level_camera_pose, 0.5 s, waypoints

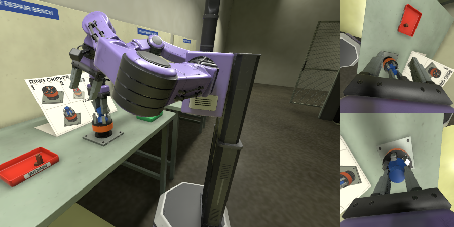R -316 288 707, 0 100 0, 87 0 -49, 37. L -294 149 540, -38 93 2, -89 -37 26, 70. Base. Camera 432, 2 38 93, 100 -6 0
R421572427500600500587500451037 L427537385462593502411463526070 B500500500

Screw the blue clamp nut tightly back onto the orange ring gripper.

R421572426500600500586500450052
